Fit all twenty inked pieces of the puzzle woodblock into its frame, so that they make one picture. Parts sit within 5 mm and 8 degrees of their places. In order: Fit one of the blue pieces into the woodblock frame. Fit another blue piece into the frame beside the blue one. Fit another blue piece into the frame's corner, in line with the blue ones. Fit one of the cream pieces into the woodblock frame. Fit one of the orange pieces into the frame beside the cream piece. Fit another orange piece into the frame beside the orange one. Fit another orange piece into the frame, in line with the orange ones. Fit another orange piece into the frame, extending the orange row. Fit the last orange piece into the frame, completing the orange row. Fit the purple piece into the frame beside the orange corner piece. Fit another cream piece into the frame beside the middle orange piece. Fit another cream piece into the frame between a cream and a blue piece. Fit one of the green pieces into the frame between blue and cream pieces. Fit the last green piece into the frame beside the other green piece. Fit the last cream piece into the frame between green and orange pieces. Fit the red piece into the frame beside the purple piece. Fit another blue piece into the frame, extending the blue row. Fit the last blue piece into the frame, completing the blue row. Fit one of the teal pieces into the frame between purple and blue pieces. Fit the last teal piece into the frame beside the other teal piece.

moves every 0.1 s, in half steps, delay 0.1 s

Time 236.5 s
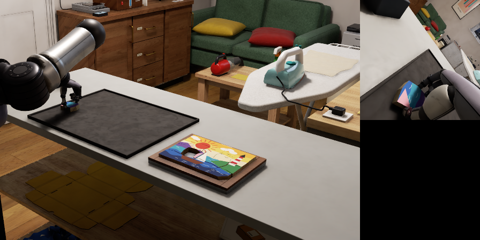C523 R403661663500600500555500583028t513511604i512566606m506537561r491534555e435580594

R498482499t500513498i501488498m500500497
R502464496500498500500r500500498
R517448481500494500500m500500497r500500498
R539440463498488499500r500500498
R570446437498480499500e584460424
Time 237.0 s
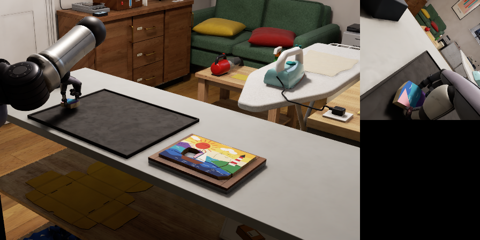C523 R404657662500600500554500584027t512512604i512566605m506537557r492534551e436577592

R596454418496470498500i501487498m500500498r500501498e606468396
R615466400496462498500e620482370
R623474393495456498500e616496348
R622480388495452498500m500501498r500501498e608516332
R622484388495450496500e594538319
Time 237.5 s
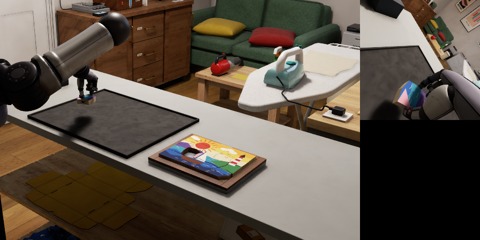C523 R424648646501600498535501594027t512512604i512566605m506537554r491535549e457571570

R622488388495446496500e578566311
R624490389495444496500e558602311
R623494391495442496500
R622496390496440494500
R621500392496438494500e485680373
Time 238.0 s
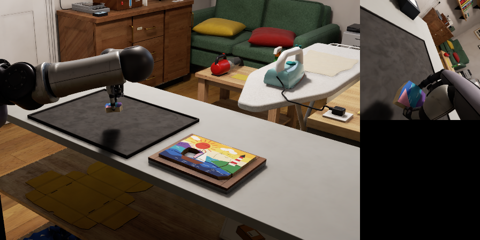C523 R451645622505600497497504600027t512512604i512566605m506538553r491536547e473586531

R622502388496438494500e468654409
R625504387494440493500
R628504384496442494500
R624506389496446494500
R620508394496452494500
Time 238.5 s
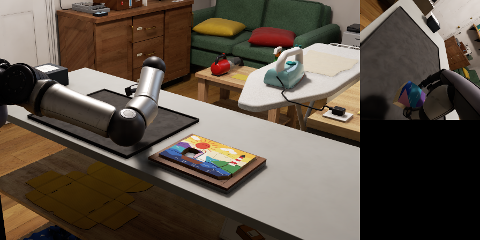C523 R477646599510599499455506589027t512512604i512566605m506538553r491536547e468616510

R610508402495460496500
R599508411497466497500e500498500
R588510421497472497500e503494503
R577512431497478497500e506484505
R565514444497484497500e509476504
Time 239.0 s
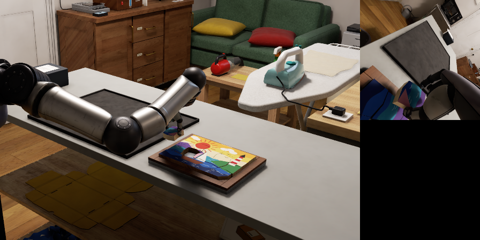C523 R499648579513599502431507572027t512512604i512566605m506538553r491536547e467619508

R551516455499488497500e508474501
R534520469499490497500
R520520480
R509514491
hold
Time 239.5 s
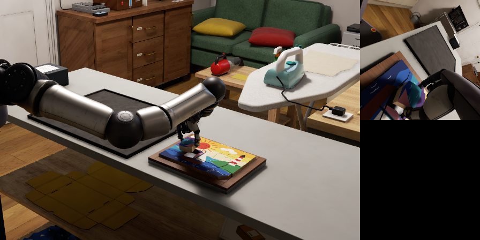C523 R510652570514599503424509565027t512512604i512566605m506538553r491536547e468615508

hold
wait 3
R499498502
R498498504
hold
hold
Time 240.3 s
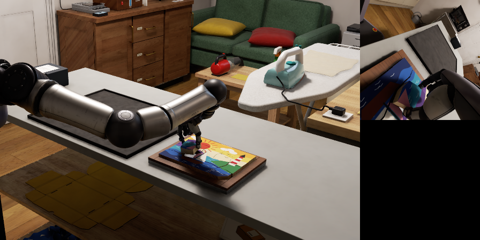C523 R510653570514599503424509565027t512512604i512566605m506538553r491536547e468615509

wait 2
R500502500499502502500
R502504501499504502500
R502506501
R497508501499502502500
R494506499
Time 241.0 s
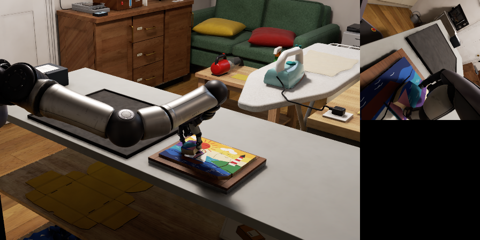C523 R511654570514599502425509566027t512512604i512566605m506538553r491536547e468615509

R490504498
R492504499499500502500
R496504500500500504500
R501506503497500512500
R505508504496500518500
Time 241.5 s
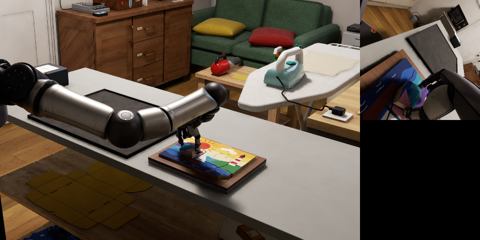C523 R510655570511599502425507566027t512512604i512566605m506538553r491536547e468615509

R505510502495500520500
R504508502496500518500
R502504501
R500500500499500506500
hold
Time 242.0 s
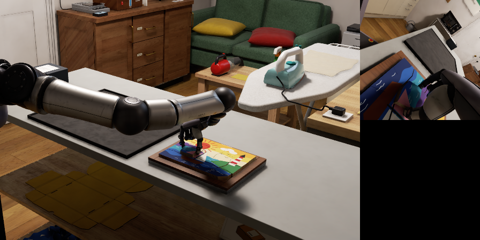C523 R511657570499600499425500566027t512512604i512566605m506538553r491536547e471609514

hold
hold
Rt501509499i502491499
Rt500503500i500497500
Rt500499500i500501500
Rt500498500i499502500
